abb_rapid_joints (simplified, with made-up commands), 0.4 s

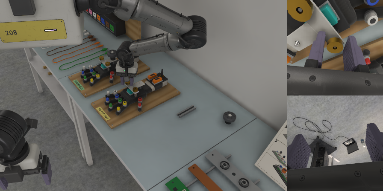R joints 69 13 -76 89 69 -98 72, 518 13 336, 0 0 -100, 0 100 0, 94. L joints -8 65 -113 124 -32 -67 -81, -136 305 93, 0 0 -100, -27 -96 0, 33. Torso joints 543. Base. Camera 936 260 958, -74 8 -67, 12 99 -1
T_ROB_R: MoveAbsJ [68.8,12.5,-75.8,88.6,68.9,-98.2,72.0], v10, fine, tool0;
T_ROB_R: g_MoveTo 94.0;
T_ROB_L: MoveAbsJ [-8.2,64.5,-113.3,124.3,-31.7,-67.1,-80.6], v10, fine, tool0;
T_ROB_L: g_MoveTo 32.6;
Set_torso [542.7];
Set_base [0.0,0.0,0.0];

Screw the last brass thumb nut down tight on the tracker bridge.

T_ROB_L: MoveAbsJ [-17.3,65.9,-102.4,124.4,-31.9,-64.6,-28.7], v150, fine, tool0;
Set_base [0.1,0.1,0.0];
